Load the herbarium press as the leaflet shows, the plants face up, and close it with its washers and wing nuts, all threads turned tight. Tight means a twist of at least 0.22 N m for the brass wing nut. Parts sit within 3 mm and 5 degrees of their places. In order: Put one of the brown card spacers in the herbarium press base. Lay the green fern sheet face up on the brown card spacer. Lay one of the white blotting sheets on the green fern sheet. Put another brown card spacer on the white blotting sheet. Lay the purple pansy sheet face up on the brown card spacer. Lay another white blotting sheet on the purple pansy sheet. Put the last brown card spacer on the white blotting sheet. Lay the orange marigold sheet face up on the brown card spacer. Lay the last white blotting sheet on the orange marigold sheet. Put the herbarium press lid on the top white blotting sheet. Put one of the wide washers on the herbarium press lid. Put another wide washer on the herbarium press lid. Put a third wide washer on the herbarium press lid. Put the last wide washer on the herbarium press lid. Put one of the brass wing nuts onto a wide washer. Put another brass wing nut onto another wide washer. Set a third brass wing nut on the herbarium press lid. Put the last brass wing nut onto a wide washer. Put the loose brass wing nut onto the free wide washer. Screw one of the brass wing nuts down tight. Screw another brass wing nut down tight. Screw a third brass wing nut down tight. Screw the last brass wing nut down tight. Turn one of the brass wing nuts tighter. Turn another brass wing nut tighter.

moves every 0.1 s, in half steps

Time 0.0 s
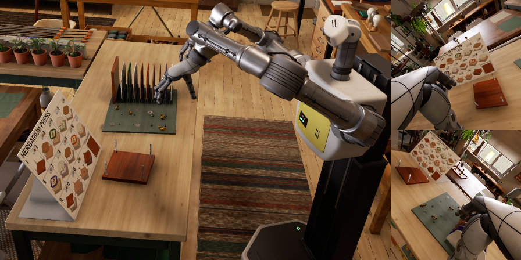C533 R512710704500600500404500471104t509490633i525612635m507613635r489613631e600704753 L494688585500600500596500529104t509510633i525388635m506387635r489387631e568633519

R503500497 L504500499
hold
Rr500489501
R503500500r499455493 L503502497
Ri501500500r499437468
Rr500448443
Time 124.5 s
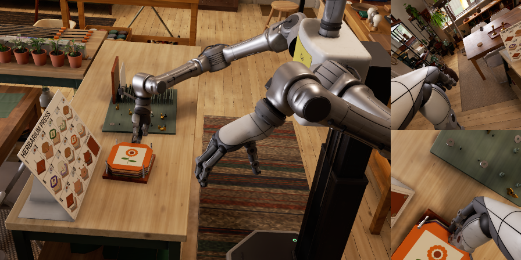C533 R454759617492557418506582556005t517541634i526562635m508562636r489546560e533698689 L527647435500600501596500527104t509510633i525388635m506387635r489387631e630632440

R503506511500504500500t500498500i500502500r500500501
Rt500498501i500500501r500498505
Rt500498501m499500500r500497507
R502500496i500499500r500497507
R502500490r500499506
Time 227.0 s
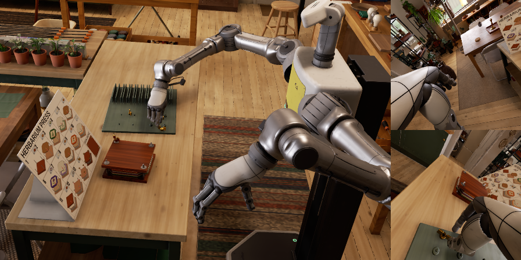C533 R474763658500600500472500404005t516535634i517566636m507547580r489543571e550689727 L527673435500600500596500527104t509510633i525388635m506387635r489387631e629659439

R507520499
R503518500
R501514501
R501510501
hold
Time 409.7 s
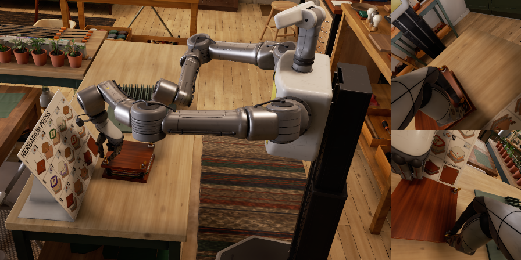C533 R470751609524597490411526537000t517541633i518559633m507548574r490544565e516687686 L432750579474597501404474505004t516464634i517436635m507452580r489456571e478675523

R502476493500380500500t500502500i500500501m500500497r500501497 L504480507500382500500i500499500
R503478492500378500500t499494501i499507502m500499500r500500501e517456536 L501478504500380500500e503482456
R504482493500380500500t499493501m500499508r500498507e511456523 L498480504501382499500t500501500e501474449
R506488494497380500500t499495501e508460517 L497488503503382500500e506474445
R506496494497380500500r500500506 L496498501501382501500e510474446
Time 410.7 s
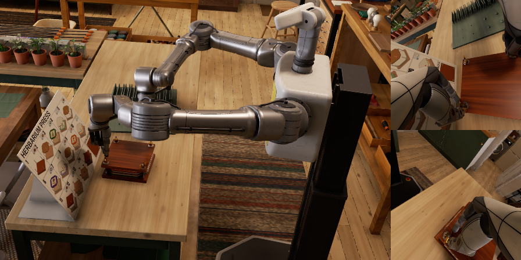C533 R470746609496596526512526404005t516536634i517566635m507547580r489544571e517673688 L431746579513596476544473414005t516465634i517435635m507452580r489456571e482660500

R511502500500390500500 L500502497501392501500
R510510502500386500500 L502512496500388503500
R507516502500384497500e473512446 L500518494500386503500
R506524503500382497500e473510443 L500526494499384501500
R504526504501384499500e477508450 L502528493499386501500e487516548
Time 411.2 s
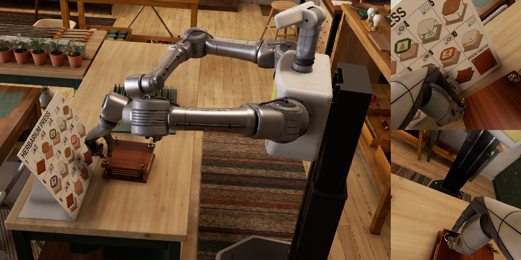C533 R471750609475597506593526474005t516536634i517566635m507547580r489544571e511677677 L431750578527596503596473507005t516465634i517435635m507452580r489456571e481659503

R504518504501420499500 L504520496499422501500
R506506500501468499500 L504508499499470501500
hold
hold
hold
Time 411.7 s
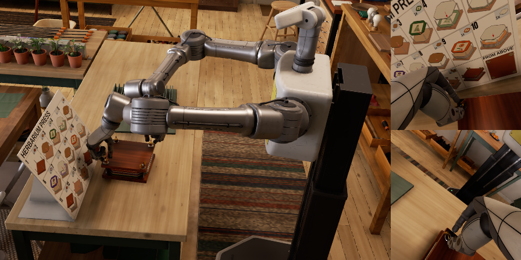C533 R471752609474597501597526498005t516536634i517566635m507547580r489544571e509678673 L431751578525597509592474530005t516465634i517435635m507452580r489456571e480661507

hold
R501506499500550500500 L501506504500550500500
R500510494500598500500 L501508507500600500500e505502473
R500508494499616501500 L504506507500616500500e505500476
R499502496499618501500e521496546 L506502506501618501500e503498483
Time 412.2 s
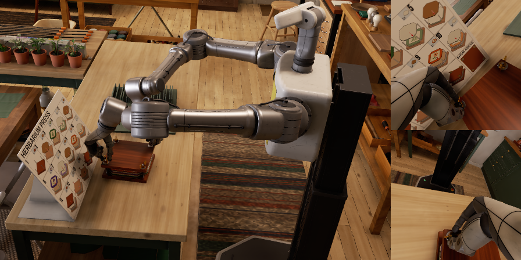C533 R471753608480596518573527437005t516535634i517566635m507547580r489544571e511679678 L431753579525596490589473464005t516465634i517434635m507452580r489456571e481661503

R497500497497612500500 L508502506501612501500e502498493
R496500498497606500500 L507500504501606501500t500499500i500501500
R497502500499604501500 L507500504503604500500t500498500i500502500
R499502501499604501500t500501500 L508500503501602499500t500494498i501506498m500501498r500500498e493548510
R497502503499606501500 L508500503500606500500t501491497i502509497m500500496r500500497e494562514
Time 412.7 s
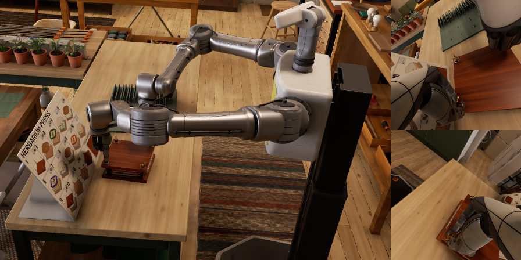C533 R470753608502596527495527404006t516535635i517566635m507547580r489544571e517677689 L431753579508597475528474407005t516464634i517434636m507453580r489456571e481665502

R497502503499612501500 L510502502500614500500t500494498i501506498r500500497e492560530
R498500504499616501500t500502499e508506512 L510500499500616500500t500495499i501507498m500500497r500500497e490542548
R500502506499618501500i499499500e510534510 L509500497500618500500t500491498i501510497m500500497r500500497e491532563
R500502506500618503500 L510500496500620500500t500490498m500500497r500500497e490526570
R500502506500620503500 L509500495497618500500t500492498i501508498m500500497r500499497e493518573
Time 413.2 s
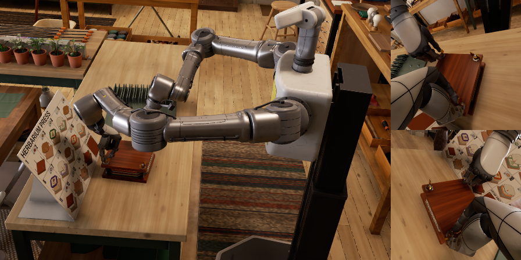C533 R470753609524596511413527459005t516536634i517566636m507547580r489544571e520683693 L432753579481597484430475433000t517462634i517438634m507452574r489456566e479676512

R500502506501620501500i500498500 L504500493497618500500t500494498i501505499m500500497r500499497e497514569
R503502506501618501500 L504500493499620501500t500496499i501502500m500500497r500499497e496504565
R506502506501618501500i500498500 L502500493497620503500t500498499i500501499r500499498e499490554
R506502506503618500500 L500500494497618503500t500498500i500499500m499500500r500500501
R504498504503574500500 L500496497496572501500t500499500m499500502r500500503
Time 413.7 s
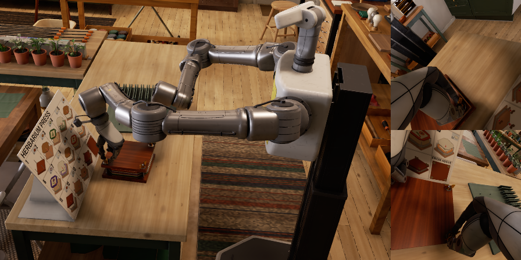C533 R470753609519597482429526566005t516535634i517565636m507547580r489544571e516692684 L432753578477597512411474539002t516463634i517437635m507452571r489455563e478676523

R501490499503480500500t501503500 L504490502496480501500i500499500m500501503r500501504e500492511
R500484494500410500500 L504484507497410503500t500499499m500501504r500501503e500496492
R500478494500384500500i500500499 L504478507499386501500t500500499r500501503
R502478493500380500500t500501500e516458537 L501478504500382500500t499502500i499498500m500500503r500501505
R502478493500380500500t500499500e515452533 L497478503500380500500i499499501
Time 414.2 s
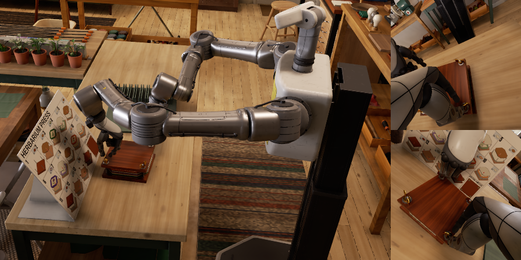C533 R470748609526596504404526490002t516537634i517564635m507547580r489544571e519685690 L432748579477597489413474459003t516463634i517435635m507453576r489457570e478674518

R504482493499382501500t500498500e511460523 L496482501500382500500m500500502r500500503
R506490494497382500500e505464511 L496492501500382500500m500500502
R506496494497382500500 L496498501500380500500m500500502
R507500496497382500500 L494500500501380501500m500500502
R507502496497384500500 L494502497500384503500m500500502e511462462
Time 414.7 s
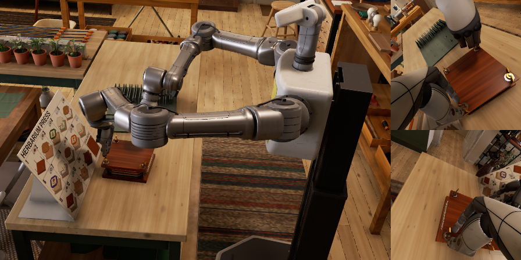C533 R470746609509596525467526410004t516536634i517564635m507547580r489544571e520675693 L431746579501596474499474404004t516464634i517435636m507453579r489456571e480667503

R506498497497388500500 L494500497500388503500
R508498500500390500500 L496500496501392501500
R508498500500390500500 L497500497501392501500
R508502500500390497500 L499504496500392503500e501482504
R510510502500388497500 L499510493500390503500
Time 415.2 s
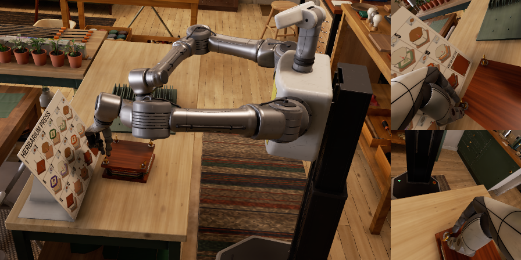C533 R470747609483597520561526425004t516536634i517564635m507547580r489544571e514676684 L431746579523596487582473450004t516464634i517435636m507453580r489456571e482658500

R508520503500384500500e473512446 L500518494500384503500
R507526504500382500500e476508448 L502526493499382501500
R506526506501388499500e479508451 L503528494497390503500e487520548
R504516504501430499500 L503518497497432503500e492510535
R501504501503476500500 L501504499497476503500
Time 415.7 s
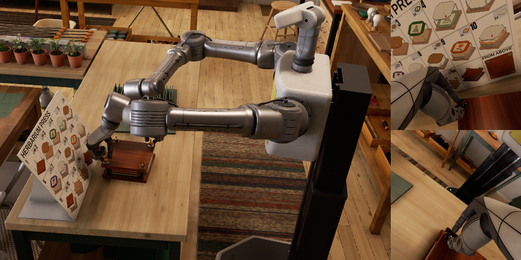C533 R471752609474597500597526496004t516536634i517564635m507547580r489544571e509679674 L431751578525596509592474528004t516464634i517435636m507453580r489456571e480662506

hold
hold
R503506497500550500500 L501506504500550500500
R502512496500600500500 L501510507500600500500e505502473
R499508496500616500500 L503508506500618500500e505498476
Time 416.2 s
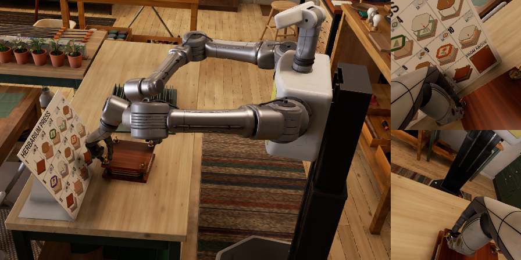C533 R471753609477597513585526454004t516536634i517565635m507547580r489544571e510680676 L431753578526596496595474485004t516464634i517434636m507453580r489456571e480662504

R499502496499616501500 L506504506500618500500e503496486
R497502497499612501500i500501500 L507500507503614500500e502500493
R497502500497606500500i500501501 L508500506503606500500i500501499e500504500
R497500500497604500500t500501500 L507500504501602501500e497514508
R497502500499604501500 L507500504501604501500i501503498e496544507
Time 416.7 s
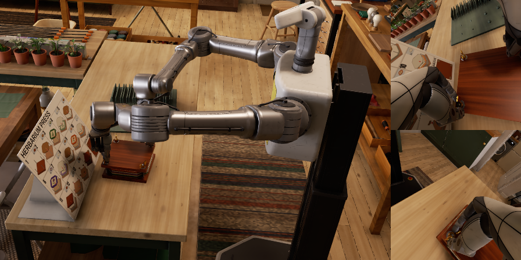C533 R470753608499596527505527404006t516535634i517566636m507547580r489544571e516679687 L431753579509597476536474411006t516465634i517433636m507453580r489456571e481662501

R497502503499606501500t500502500 L508500503500606500500e494562514
R497502503499612501500i499499500e512504519 L510500499500612500500e492554532
R498502504500618503500e516522520 L510500499499618499500i500502500e493542548
R498502504500620503500 L511500497499618499500t500498500i500503500e490536562
R498502507500618503500i500499499 L510500496499618499500e491528569
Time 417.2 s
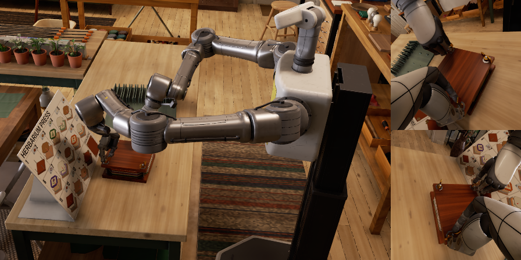C533 R470753609523596514418527450005t516535635i517566636m507547580r489544571e520683693 L432753579483597481439475425005t516465635i517434635m507453580r489456571e479675509

R501502507500618503500t500502499 L507502493500618500500e493514571
R503502506500620503500 L506502492499620501500
R503502506501618501500 L504500493497620500500i500502500
R503502506503618500500t500502500 L502502493496618501500e500492555
R506502506501618499500e476520451 L502502493497618503500t501497499
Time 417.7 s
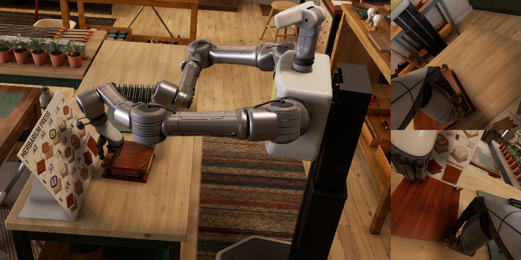C533 R470753609523596488414526544005t516535634i517566635m507547580r489544571e518693686 L432753578475597505404475512005t516466635i517436635m507453580r489456571e478677522

R506498503501572501500i500499500e478486468 L502496496497574503500i500499500
R500490497503480500500 L503490500497480500500t501496499
R499484496503408500500t501503499 L503484506497408500500
R500480494500384500500 L503480506497386500500
R502478493500380500500t500500499 L501478504499382501500t500501500
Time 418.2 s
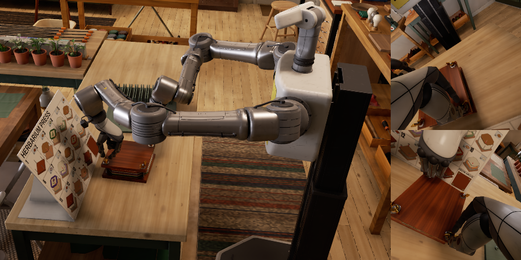C533 R470750609526597497404526512002t517538634i517565635m507547580r489544571e518687688 L432749579475597495405475480001t517462634i517435635m507453580r489456571e478676521

R502478493500380500500t500498500i500501500 L498478504499380501500e503480453
R504482493499380501500 L496484501500382500500e503474451
R506490494497380500500t500499501 L496492501501382501500t500501500e504476446
R506498494497380500500 L496498501501380501500e507476446
R504498496497382500500 L494500500501380501500
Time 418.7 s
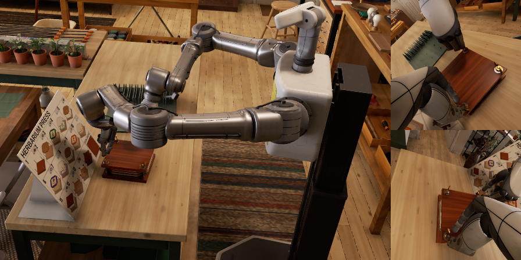C533 R470747609514596522448526419004t516536634i517565635m507547580r489544571e520677693 L432746579495597474478474406003t516464634i517435635m507453580r489456571e480669506

R506498497499384501500 L494500497501384501500
R509500497499386501500 L494500497500388503500e509458475
R510500499499390499500 L497502497500392503500
R508500500499392499500 L497502497500394503500
R508502500500392500500 L499504496500392503500
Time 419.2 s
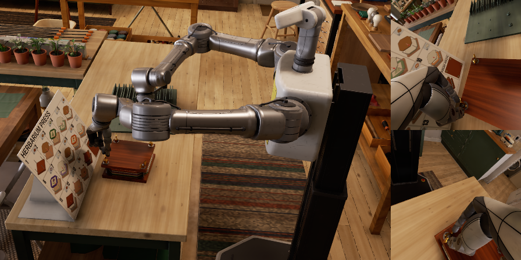C533 R470746609490597524535526410004t516536634i517565635m507547580r489544571e515675686 L431746579518596480563473427003t516464634i517435635m507453580r489456571e482660499

R507510502501388499500 L499510496500388503500e498498510
R507520504501382499500 L500518494500386503500e494508522
R506526506501380499500 L502526493500384503500e489516538
R506526506501388499500 L503526494499390501500e489518544
R503516503501430499500 L503516497497432503500e494510531
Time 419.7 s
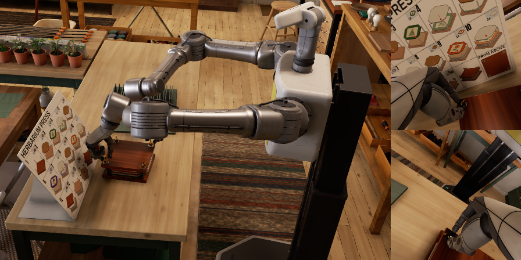C533 R471752609474597502596526493004t516536634i517565635m507547580r489544571e510679675 L431751578526596508593473526003t516464634i517435635m507453580r489456571e480662505

R503506500
R504502499500496500500 L503502500499498501500
hold
R503502500500508500500 L503502500500508500500
R501506499500550500500 L501504504500550500500
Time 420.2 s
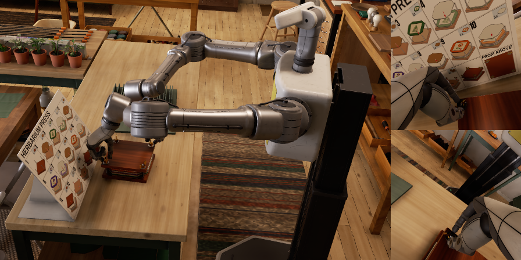C533 R471752609474597503596526491004t516536634i517565635m507547580r489544571e509679673 L431752578525597507594474523004t516464634i517435635m507453580r489456571e480663506

R500510494500594500500 L501508507500596500500e505500476
R500508494500614500500e516504537 L504508507500616500500e503498477
R499502496499616501500e520498544 L506504506500618500500e503496483
R497500497499612501500 L507502504501612501500e502498493
R497502500497606500500 L507500504503606500500
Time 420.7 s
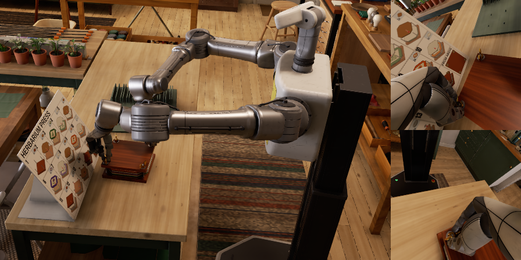C533 R470753608489596524541527413005t516535635i517566635m507547580r489544571e514680683 L431753579518596481567474431005t516464634i517433636m507453580r489456571e481662501

R497502500497604500500 L508500503501604499500
R496502501499604501500 L508502503500602500500t500500501
R497502503499606501500 L508500503500604500500
R497502503499612501500t500501499 L511500500501612499500
R498502504500616503500i499499500 L510502499501618499500i500502500e490542548
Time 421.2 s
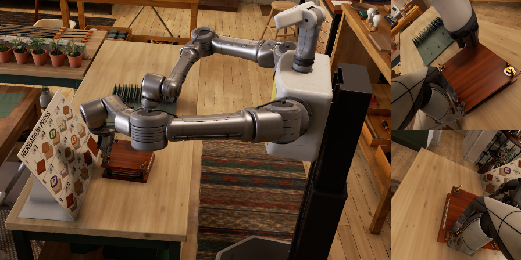C533 R470753609515596522447527419005t516535634i517566636m507547580r489544571e520681692 L431753579494597475477474406005t516465635i517433636m507453580r489456571e480670504

R498502504500618503500e508516509 L509502497500620500500e490532562
R500502506500620503500e502532496 L510500496500618500500t500500499i500502499e494528566
R500502506501618501500t500502500i500499500 L509500495500618500500t500499499i500502499e493520571
R501502507501618501500 L504502493499618501500e495516568
R503502506501618501500 L503500492497618503500e497506561
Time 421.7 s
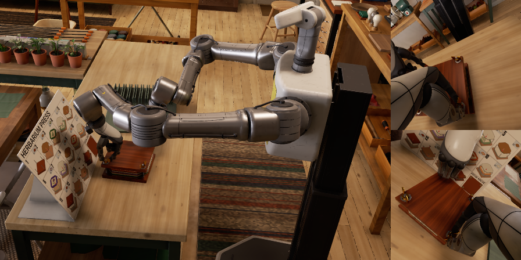C533 R470753609526596496404526512005t516535634i517566636m507547580r489544571e520689691 L432753578475597496405475480005t516466635i517435635m507453580r489456571e478676518

R506502506501620501500 L502500493497618503500e499506551
R506502506503618500500e477526450 L500500494497618503500t501497499
R504498502503574500500i500499499e478490466 L502496496496574501500
R501492499503480500500t501503499 L501490501496480501500i500499500
R499484496501410501500 L503484506499410501500t501496499e499494496
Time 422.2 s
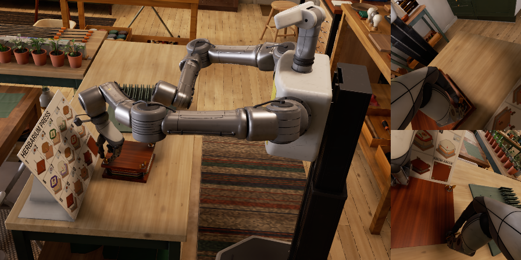C533 R470752609522597486419526552004t516536634i517564635m507547580r489544571e516691684 L432752578476597506406475522004t516464634i517435635m507453580r489456571e478676524

R500478494500384500500 L504478507499386501500e499488479
R502476493500380500500t500500501 L500478506499380501500t500500501e501482463
R502478493500380500500t500499501i500501501 L497478503500380500500t500502501e501478452
R504482493499380501500 L496482501501382501500e504478446
R506492494499382501500t500499500 L496490501501382501500e504476446
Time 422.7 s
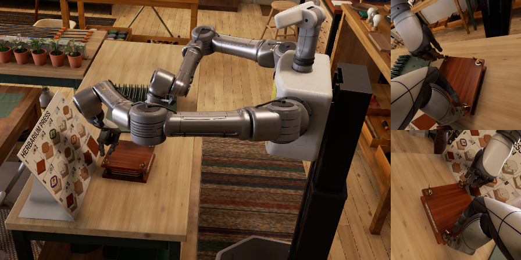C533 R470747609522596514418526449004t516536635i517565636m507547580r489544571e520680693 L432747579484597479439474425004t516464634i517435635m507453580r489456571e479671512

R506498494499382501500e499478501 L496498501501382501500e507472449
R506500497499380499500 L493500501501382501500
R509500497499384499500 L494502500501384501500
R507498496497390500500 L496500498500390503500e509452480
R507500499499394499500 L497500497500394503500
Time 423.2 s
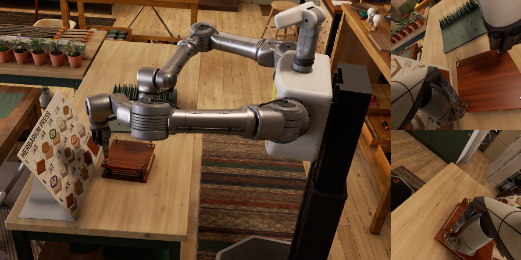C533 R470747608498597526505526404004t516536635i517565636m507547580r489544571e518676690 L431746579511596475537473411004t516464634i517435635m507453580r489456571e481660502

R508500500500396500500 L497498497501396504500
R510500502500396500500 L499500496503398503500
R508508503501392499500 L499508496501394501500e498492513
R506516503501386499500 L500518494499386501500e494504525
R506524506501382499500 L500526494499384501500e491514534
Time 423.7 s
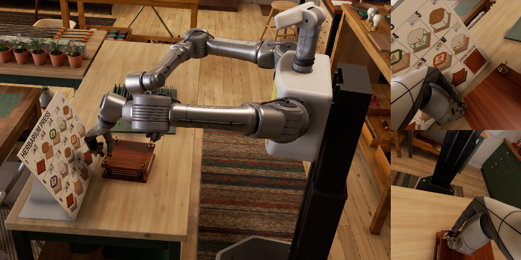C533 R471748609478597514580526446004t516536635i517565636m507547580r489544571e512678680 L431748578526596494593473476004t516464634i517435635m507453580r489456571e481656503

R504528507501384499500 L502528493499386501500e489518544
R504520504501420499500 L504520496497422503500
L504508499497470503500
R503502500501494501500
hold
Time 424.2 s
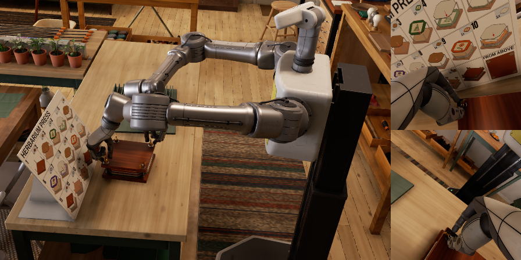C533 R471752609474597500597526498004t516536635i517565636m507547580r489544571e509680673 L431752578525597508592474530004t516464634i517435635m507453580r489456571e480659508

R503502500500504500500 L501502501500504500500
R501506499500540500500e503502506 L501506504500540500500
R500510497500586500500 L503510506500588500500
R500508494500612500500e517504536 L503508506500612500500e506502472
R500504494500618500500e519500543 L504502507501618501500e503496483
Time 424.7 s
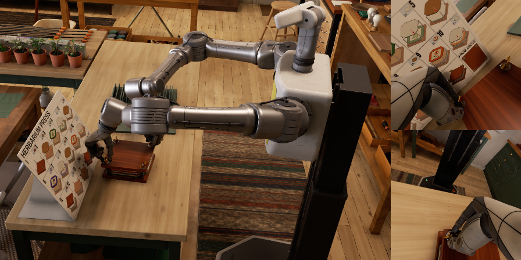C533 R471753608478597514582526449004t516536635i517565636m507547580r489544571e511681678 L431753578526596494594473479005t516464634i517434635m507453580r489456571e481659504

R497500497499612501500 L506498506503612500500
R497500500499604501500 L507498504503604500500i500501500
R497500500497600500500 L507500504501600501500
R497500500499600501500e520494536 L507500504501600501500i500502500e494542503
R499502501499600501500i499499499 L508500503501600499500t500499500e494560506
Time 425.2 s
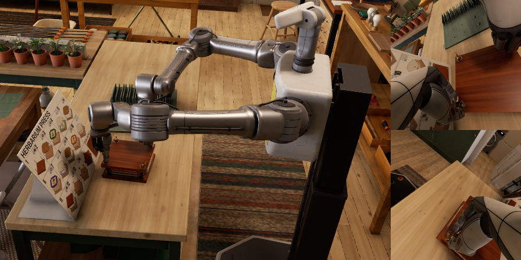C533 R470753609502596527492527404006t516535635i517566636m507547580r489544571e517680689 L431753579506597475525474407006t516465635i517434636m507453580r489456571e481662502

R497502503499606501500 L510500502500606497500i500502500
R497502503499614501500 L511500500500614500500
R498500504500618503500t500502499i500498499 L511500500500618500500t500499499i500503499
R500500506500620503500 L510502496499620499500e491532566
R500502506500618503500 L509502495499620499500t500498499e493518573
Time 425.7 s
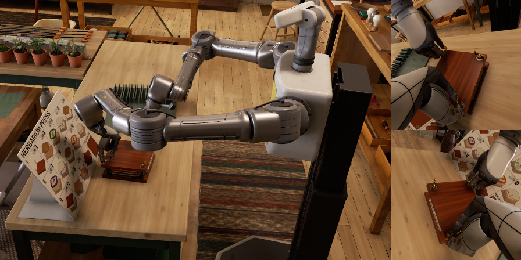C533 R470753609524596510411526462005t516535634i517566635m507547580r489544571e521686693 L432753579480597484429474435005t516465634i517434636m507453580r489456571e479675511

R500502506500618503500 L509500495499618499500e495512571
R501500507501618501500i500498500 L507500493497618500500e498510562
R503500506501620501500 L504500493497618500500e500510555
R504500504501620501500 L502500493497618500500t500497500e500502547
R506500503503602500500e476502457 L502498493499602501500t501496500
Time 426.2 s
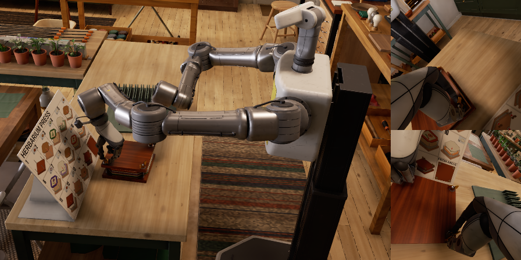C533 R470753609519596482426526562005t516535634i517565635m507547580r489544571e518695685 L432753578477597510409474534005t516466635i517435635m507453580r489456571e478677523

R503494500503520500500t501503500e485468487 L504492499497520503500i500501500
R499486496503430500500 L506486503496430501500t501496499
R500478494500390500500e517468541 L504480507497390500500i500499500
R500478494500382500500i500501500 L501480507500382500500t500499499e499490473
R500478494500380500500t500499500 L498478504500380500500t500502500e501478458
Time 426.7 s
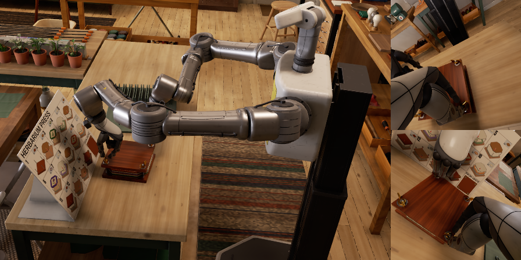C533 R470749609526597501403526498002t516537634i517565635m507547580r489544571e519687690 L432749579476597491409474467001t517462634i517435635m507453580r489456571e478674519

R503478492499382501500 L500480503500382500500e503478451
R506486492499382501500 L497486503501382501500e506476448
R506496494499382499500t500499500 L497494503501380501500e507476446
R506500497499382499500e494476494 L496500501503380500500e510468452
R507500496497382500500 L494500500503382500500
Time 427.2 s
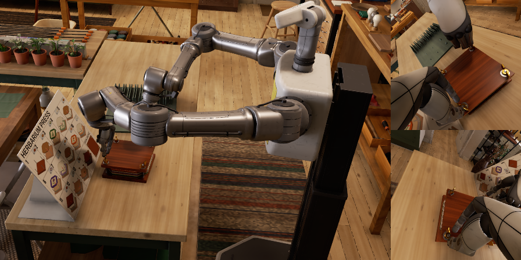C533 R470747609511596524459527413004t516536634i517565635m507547580r489544571e520677693 L431747579498596474491473404003t516464634i517435635m507453580r489456571e480666505

R510500496497386500500 L496500498501386501500
R509498497499390499500 L497500497500392503500
R510500499499394499500 L499500496501394501500e506462494
R508500500500396500500 L499500496501396501500
R508504503501394499500 L500506497500394503500
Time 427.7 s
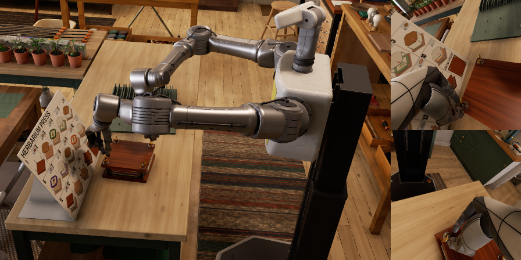C533 R470747609487597522545526415004t516536634i517565635m507547580r489544571e515677685 L431746579520596482570473434003t516464634i517435635m507453580r489456571e482656501

R508514503501388499500e473508448 L500516494500388503500
R507522504501382499500e473508446 L500524494500384503500e491512531
R506526506501382499500e477510447 L502528493499384501500e489514544
R504522504501408499500e484508460 L504522496499410501500e491514539
R504514502501456499500 L506514497499456501500
